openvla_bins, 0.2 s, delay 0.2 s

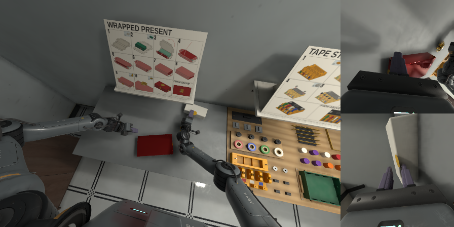R 160 -3 888, 36 -72 59, -11 60 79, 26. L -246 124 843, 50 29 81, 86 -24 -45, 0. Base. Camera 890, 0 -38 -92

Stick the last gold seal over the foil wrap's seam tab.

128 128 128 128 128 128 0 128 128 128 128 128 128 0 128 128 128
